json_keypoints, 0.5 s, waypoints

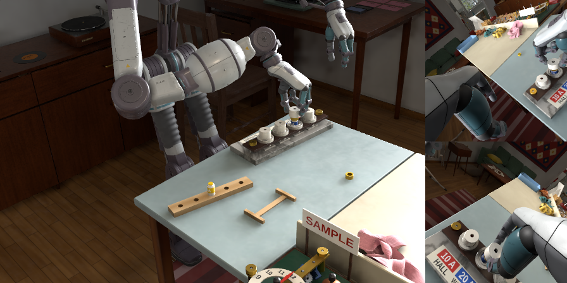R 552 26 889, 0 0 -100, 98 18 0, 18, tips 22 30 153, 23 81 155, 9 55 79. L 536 278 982, -1 -1 -100, -94 35 0, 32, tips 21 -21 153, 22 -94 154, 9 -54 92. Base. Camera 1504 -1176 1673, -65 57 -51, 68 73 -6
{"right": {"points": [552.0, 26.3, 1009.3, 533.2, 22.9, 889.4, 570.6, 29.7, 889.3], "thumb": [22.3, 29.6, 153.1], "index": [23.4, 80.6, 154.9], "middle": [9.1, 55.4, 78.8]}, "left": {"points": [536.5, 278.8, 1102.0, 511.3, 286.8, 982.1, 560.5, 268.6, 982.0], "thumb": [21.5, -21.5, 153.1], "index": [21.7, -94.5, 154.5], "middle": [8.9, -54.2, 92.5]}, "base": [0.0, 0.0, 0.000]}

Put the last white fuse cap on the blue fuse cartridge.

{"right": {"points": [552.0, 26.3, 996.1, 541.0, 24.5, 876.1, 563.2, 28.5, 876.1], "thumb": [24.1, 44.7, 150.0], "index": [25.4, 67.0, 151.6], "middle": [9.1, 55.5, 78.7]}, "left": {"points": [536.4, 278.8, 1102.1, 511.1, 286.8, 982.1, 560.5, 268.5, 982.0], "thumb": [21.2, -21.2, 153.2], "index": [21.8, -95.0, 154.4], "middle": [8.9, -54.0, 91.6]}, "base": [0.1, 0.2, 0.000]}
